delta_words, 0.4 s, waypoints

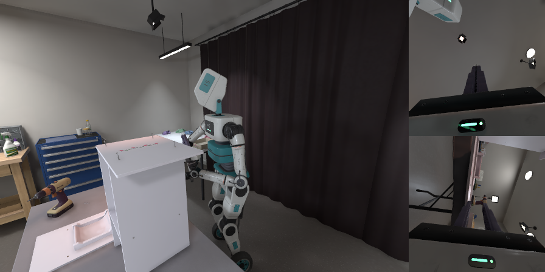R -329 662 1260, -78 0 -63, 1 -100 0, 35. L -143 241 1083, -27 -96 6, -87 27 42, 2. Base. Camera 703, -1 22 98, 100 3 0

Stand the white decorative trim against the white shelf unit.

R left 14 down 38 near 11 ccw 1 tipright 1 L right 0 close 2 B500500500
